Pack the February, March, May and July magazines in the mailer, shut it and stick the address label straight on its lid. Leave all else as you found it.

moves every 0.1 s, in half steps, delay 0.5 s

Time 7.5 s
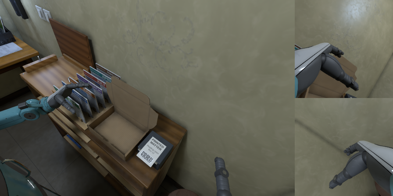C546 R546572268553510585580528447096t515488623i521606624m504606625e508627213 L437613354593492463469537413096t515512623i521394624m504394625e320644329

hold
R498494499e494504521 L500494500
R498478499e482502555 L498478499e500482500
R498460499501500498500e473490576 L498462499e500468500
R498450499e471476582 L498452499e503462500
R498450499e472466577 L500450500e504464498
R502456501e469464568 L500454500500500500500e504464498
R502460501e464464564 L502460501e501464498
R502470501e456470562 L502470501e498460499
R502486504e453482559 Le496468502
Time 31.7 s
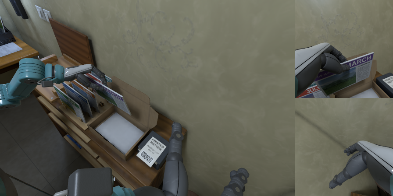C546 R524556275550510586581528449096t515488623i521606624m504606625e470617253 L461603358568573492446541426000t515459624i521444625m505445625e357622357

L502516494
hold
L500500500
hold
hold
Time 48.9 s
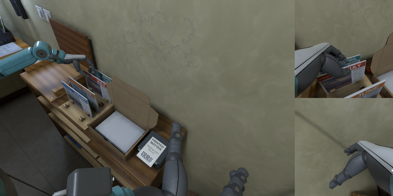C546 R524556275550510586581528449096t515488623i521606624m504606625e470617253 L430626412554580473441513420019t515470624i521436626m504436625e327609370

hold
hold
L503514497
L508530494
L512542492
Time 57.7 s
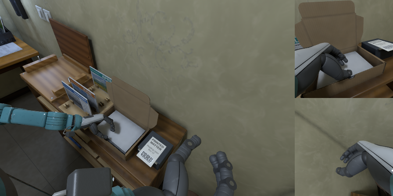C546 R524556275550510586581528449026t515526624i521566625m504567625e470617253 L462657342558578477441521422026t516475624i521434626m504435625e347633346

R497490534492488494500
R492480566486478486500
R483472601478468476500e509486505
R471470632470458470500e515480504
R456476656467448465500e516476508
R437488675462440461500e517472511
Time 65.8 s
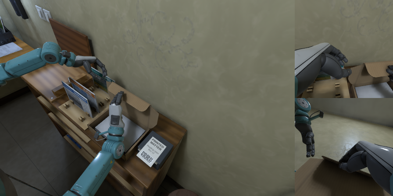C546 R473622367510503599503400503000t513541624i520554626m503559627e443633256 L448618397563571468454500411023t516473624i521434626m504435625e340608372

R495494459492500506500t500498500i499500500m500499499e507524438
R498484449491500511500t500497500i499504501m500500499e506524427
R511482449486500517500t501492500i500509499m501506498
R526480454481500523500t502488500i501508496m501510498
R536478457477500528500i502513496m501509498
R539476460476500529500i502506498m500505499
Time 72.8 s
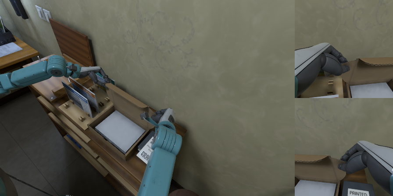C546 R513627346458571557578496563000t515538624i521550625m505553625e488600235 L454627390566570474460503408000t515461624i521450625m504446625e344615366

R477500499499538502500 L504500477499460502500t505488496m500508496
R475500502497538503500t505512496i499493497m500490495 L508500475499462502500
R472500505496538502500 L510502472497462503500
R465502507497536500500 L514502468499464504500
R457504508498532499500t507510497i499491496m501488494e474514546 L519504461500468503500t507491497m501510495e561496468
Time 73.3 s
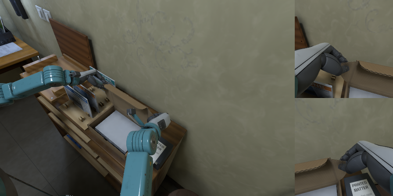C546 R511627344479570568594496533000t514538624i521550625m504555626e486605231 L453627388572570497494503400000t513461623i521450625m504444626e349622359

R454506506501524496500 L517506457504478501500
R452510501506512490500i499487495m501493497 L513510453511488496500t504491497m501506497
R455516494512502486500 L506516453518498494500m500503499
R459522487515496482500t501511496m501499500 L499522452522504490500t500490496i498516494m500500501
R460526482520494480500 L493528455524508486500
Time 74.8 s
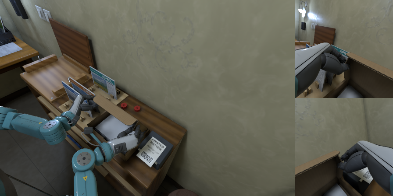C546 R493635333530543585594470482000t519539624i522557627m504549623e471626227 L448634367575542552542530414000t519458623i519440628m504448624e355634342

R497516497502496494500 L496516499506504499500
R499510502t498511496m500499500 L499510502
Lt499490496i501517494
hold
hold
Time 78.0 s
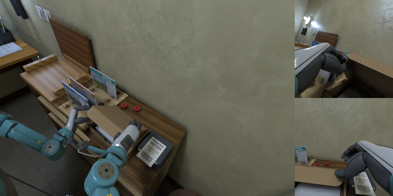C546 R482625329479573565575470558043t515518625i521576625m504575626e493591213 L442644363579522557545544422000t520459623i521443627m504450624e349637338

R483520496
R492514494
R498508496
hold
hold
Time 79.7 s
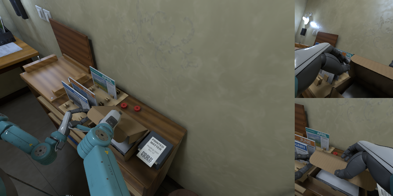C546 R464633341466584542560485579044t515517625i521576625m504576625e493586234 L436644356580526554540544420003t520462624i521440627m504447624e343638338

Rm501499501 L566466558493526528500t499501500i500501500e531448560
L575486560490526528500e537450552
R498502499 L583504556490526528500e543452542
R498504499t500501501 L586520553490526528500e548454533
R495508496501500498500 L588530550491526526500e556456526
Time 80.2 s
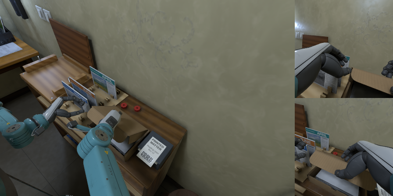C546 R464633341466584542560485579044t515518624i521576625m504576625e493586234 L434627357581548534511544411019t516470624i521435626m504437625e336630352

R494512492505502497500 L587536549491526526500e563456519
R492516491507502495500m499498499 L583546544491526529500
R492518488508502494500 L581554537491526529500
R490522487508502494500t500499500 L577566530490524528500
R490522487508502494500m499497499 L570574525491524526500
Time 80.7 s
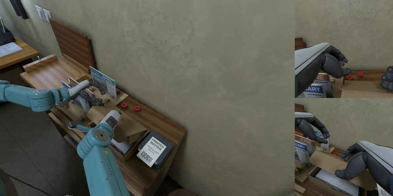C546 R463633340466584542560485579043t515518624i521576625m505576626e493587234 L457626372569572508475534409020t515471624i521436626m504436626e350614366

R490520487509502492500 L560576516494520523500
R490520487511502493500m500496499 L546574510495516519500
R492522488512502492500 L528570500
R491522489512500492500e489530485 L515566492501502506500
R492520491511500491500m500495499 L505556488500500503500
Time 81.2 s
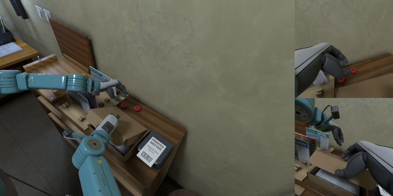C546 R462636338471583548560477576043t515519625i521576625m504577625e492593231 L476638380550586489450518416020t515471624i521436626m504436626e366606366

R492520491511500491500 L502542491
R494516492508500494500 L500524497
R497510495505500497500m500496500 L500508497
R497506497
R498504499
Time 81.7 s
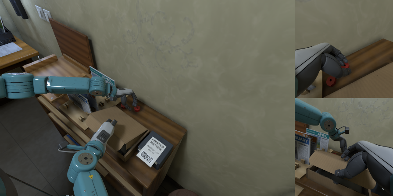C546 R460642336478580556559465573044t515518625i521576625m504577625e489602226 L486657381536591479438507422020t515471624i521436626m504436626e383603356

Rm500496499
hold
R500502500500500500500m500496499
R503504505504500498500 L497500497
R510508513507500495500 L495500493
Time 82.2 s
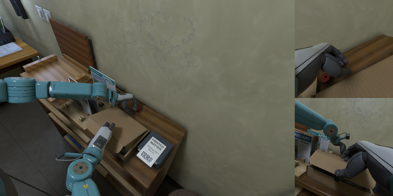C546 R459645334482577561557457570044t515518625i521576625m504576626e487607224 L486662380536591479438507422020t515471624i521436626m504436626e385604354

R516514521509500492500 L495500493
R522518526513500490500m500499500 L495502496
R521522525513500490500t500503499m501500500
R517524520509500492500m500501500
R509526511501500498500t499504499
R503524503493500505500t498505500m500502500e501496508 Lt499502501
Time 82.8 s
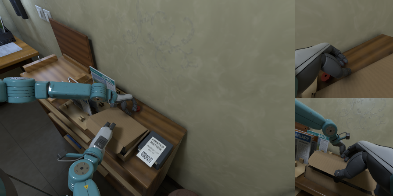C546 R460646336484575564555453569043t515516625i521576625m504573625e486608224 L486662379536591480438507422020t515471624i521436626m504436626e384605354

R500520497484500513500t499503500m500499500e515476513
R497512495473500519500t500507500i500497500 Lt498502501
R495508493469500524500t500509499i500496500m499495500 Lt498502500
R494508492468500526500
R493510489468500526500
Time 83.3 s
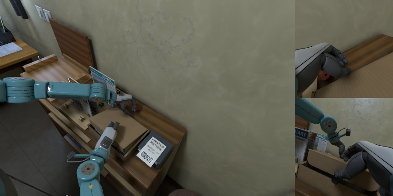C546 R463651340487572568553447566046t516515624i521576625m504575625e482614225 L485662379536591479438507422019t516469624i521436626m504436626e383606355

R492512488469500524500t500505500i500498500m500495499
R492514491476500516500t500496501i500504500m500499500 Lt498502500
R492516491485500511500i500504500
R495514493
R497510497 Lt498503500
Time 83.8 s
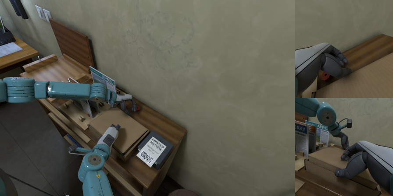C546 R461654338472582550560474576039t515521624i521572625m504577626e487605230 L485662379536591479438507422020t515470624i521436626m504436626e383605355

R498506499497500500500
Rm499497499
hold
Rm499496499
R500502500t500504500i500498500 L500498500t499500501i500503500m500503500
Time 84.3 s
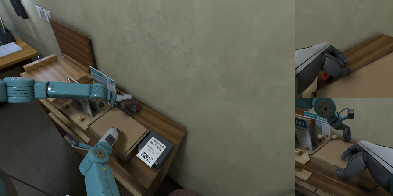C546 R459657335463585538562492578044t515518625i521576625m505578626e490598233 L485662379536591479438507422019t515470624i521436626m504436626e383605355

R500492500t500505500i500495500m500496500e503488503 L500488500t500496501i500506500m500506500
R500478497t500505500e507482498 L500474503t500496500
R506460492504502495500t500505500i500495500m500496501e510480488 L499452504t500494500i500506500m500506500e488480524
R514452480507504488500i500496500m500496501e512482473 L494438501500502497500t500494500i500506500m500506500
R525458464510506479500m500496500 L474430494499502492500t500495500i500506500m500506500
R534468450512508473500t500504499i500497500m500499500 L449432483500502487500t500494500i500506500m500506500
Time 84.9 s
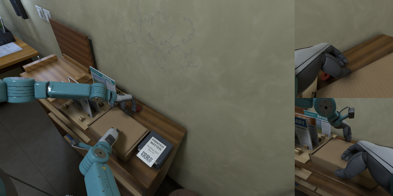C546 R459657335463585537562493578041t515519625i521575625m504576625e490598234 L485662379535591479438506422018t515470625i521437626m504437626e383605355

R539476441516508469500t500501500i500499500m500498500 L430434475501502483500t500494500
R541482438517508467500i500501500m500499500 L419436469500502479500t500495499i500505499m500502499
R544488441517510467500i500501500e491508430 L413438467500502479500t501491497i500507497m500503498
R546496445515510466500e490506437 L415440468498502480500t501491496
R550508450517510464500e487512444 L427448472498502483500t501494498i500504498
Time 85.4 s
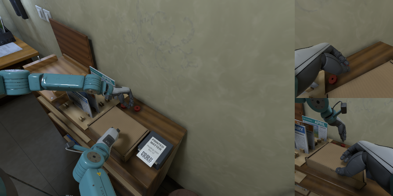C546 R464647329474586543563482575029t516525625i521568625m504569625e492593228 L482647378539590479437510423001t515462625i521446626m504446626e376602362

R556520455518510466500 L444462479500502487500t501496499i499503499m500501500
R559526461517510467500 L471478488499502492500
R559530464515510466500 L491494495
R557530469517510464500 Lt500497499
R552530478515510466500 Li500503499
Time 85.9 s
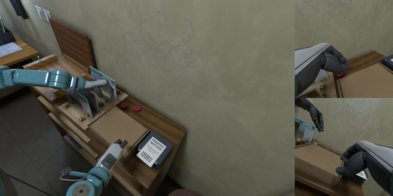C546 R477644314505582557559452565028t515526625i521568625m504569625e491596209 L460630370555581479439521423000t515457624i522449626m504450625e349606372

R539524491514508470500
R524520502511506478500e494524523
R513512506506504487500
R506504505504502493500
hold
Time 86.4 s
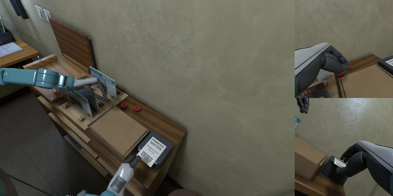C546 R493650304534566567545426551028t515526625i521568625m504569625e486601199 L455626368558578479440524424000t515458624i521448626m504450625e341606373

hold
hold
hold
R499500502
hold
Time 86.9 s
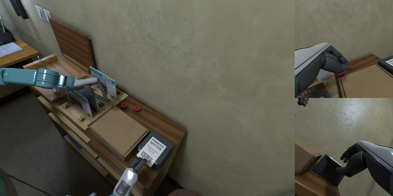C546 R499654305546555569535417543028t515526625i521568625m504569625e484607203 L455626368558578479440524424000t514458624i521448626m504450625e341606373

hold
hold
hold
hold
R500502500
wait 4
Lt501496499i499504499
hold
hold
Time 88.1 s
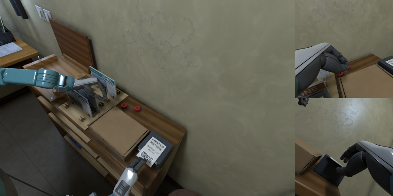C546 R499654305546555569535417543028t515526625i521568625m504569625e484607203 L455626368558578479440524424000t514458624i521448626m504450625e341606373

Lt501498499i500503499
Li500502499m501500500
hold
hold
Lt501495499
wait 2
Lt501496499i501499500
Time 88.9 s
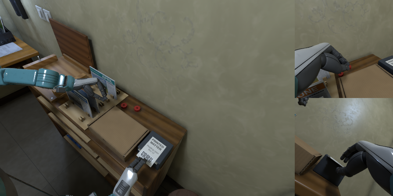C546 R499654305546555569535417543028t515526625i521568625m504569625e484607203 L455626368558578479440524424000t514459625i521450626m504450625e341606373

hold
Lt500497498
R503500503 Lt500498499i500498500
R510500513 Lt500497499i500498500
R519502524500498500500 Lt500496499i500499500
R525502529
R524500528500498500500
R514500517
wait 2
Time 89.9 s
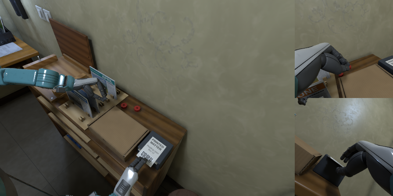C546 R499654306546555569535417543028t515526625i521568625m504569625e484607204 L455626368558578479440524424000t514461625i521451625m505450625e341606373

hold
Li500498500
hold
hold
hold
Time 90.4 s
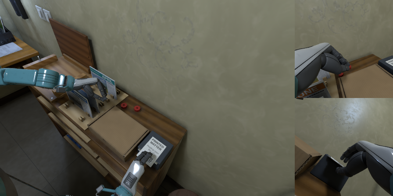C546 R504654311545555570534417544028t515526625i521568625m504569625e485608208 L455626368558578479440524424000t514460625i521451625m505450625e341606373

hold
Li501498500
hold
Rt500503500i500498500m500498500
Rt500506500i500495500m500495500 Lt500497499
Rm500495500
Rt500505500i500495500m500495500
Rt500505500i500495500m500495500 Li500498500
Rt499505500i500495500m500495500 Li500498500
Rt499505500i500495500m500495500
Rt500505500i500495500m500495500
Rt500505500i500495500m500495500
Rt500505500i500495500m500495500
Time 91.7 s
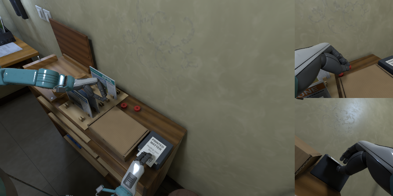C546 R504654311545555570534417544017t516531625i521563625m504563625e485608208 L455626368558578479440524424000t514460624i522451625m505450625e341606373

Ri500496500m500499500
R502494501t500504499i500498499m500499499
R503484503
R503470505i500499499
R505456507t500503499i500498499m500498499
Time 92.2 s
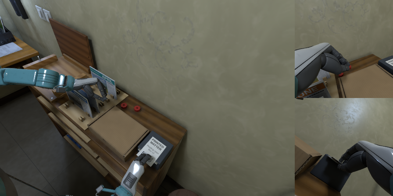C546 R504654311545555570534417544003t515538625i521556626m504556626e485608208 L455626368558578479440524424000t514460624i522451625m505450625e341606373

R509444511e515472494
R511440515t501503499e515468497
R508438512e512470495
R504436514m500499500e511474496
R486444523t500503499e509484508
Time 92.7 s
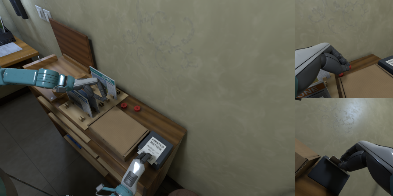C546 R504651312545556570534417544000t515541625i521554625m504555625e485607207 L455626368558578479440524424000t514460624i522451625m505450625e341606373

R465458536e505498525
R444478552e500518550
R426494563e493532570
R418506570500502500500e486542582
R417512571e478544589
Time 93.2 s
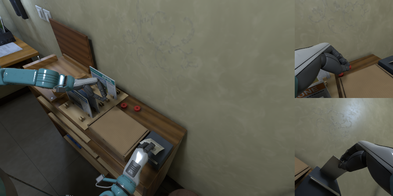C546 R506635315545556570534417544000t515541625i521554625m504554625e489599205 L455626368558578479440524424000t514460624i522451625m505450625e341606373

R417518571e470542589
R418520570e461540587
R427518562e460534576
R440516549e463526560 Lt500497498
R464510530e475514539
